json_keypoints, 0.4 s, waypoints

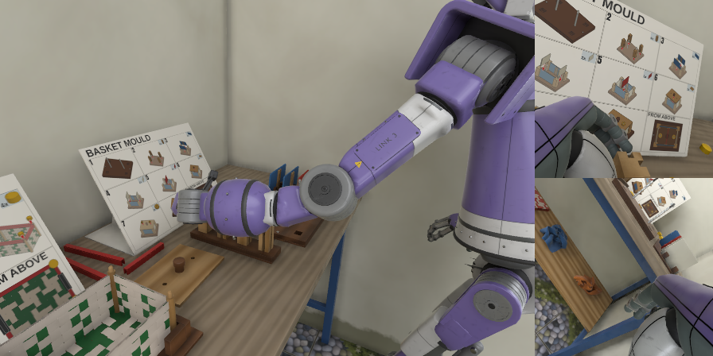R 96 -201 769, 31 -18 -93, 80 58 15, 96, tips 15 -12 123, 21 106 124, 4 106 125, -13 107 122. L 538 429 898, 34 -75 -56, -91 -41 0, 39, tips 15 -20 124, 23 -74 125, 7 -74 125, -10 -40 66. Base. Camera -193 823 1303, 71 -61 -36, -64 -77 4
{"right": {"points": [58.8, -179.5, 880.9, 49.6, -234.8, 760.0, 142.6, -167.7, 777.9], "thumb": [15.0, -12.1, 123.1], "index": [21.1, 105.7, 124.2], "middle": [4.0, 106.4, 125.3], "ring": [-12.5, 106.7, 121.6]}, "left": {"points": [497.0, 519.7, 965.8, 510.9, 417.0, 898.4, 564.8, 441.4, 898.3], "thumb": [15.1, -19.9, 123.9], "index": [23.3, -73.6, 125.3], "middle": [6.7, -74.4, 124.8], "ring": [-10.1, -40.0, 65.9]}, "base": [0.0, 0.0, 0.000]}

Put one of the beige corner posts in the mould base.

{"right": {"points": [58.7, -179.4, 880.9, 49.6, -234.7, 760.0, 142.5, -167.6, 777.9], "thumb": [14.9, -12.0, 123.1], "index": [21.1, 105.6, 124.3], "ring": [-12.6, 106.7, 121.6]}, "left": {"points": [497.8, 518.0, 963.0, 515.3, 417.0, 895.6, 562.2, 438.2, 895.5], "thumb": [15.2, -23.9, 123.9], "index": [23.3, -68.6, 125.3], "middle": [6.7, -70.4, 124.8], "ring": [-10.1, -40.0, 66.0]}, "base": [-0.1, 0.2, 0.000]}
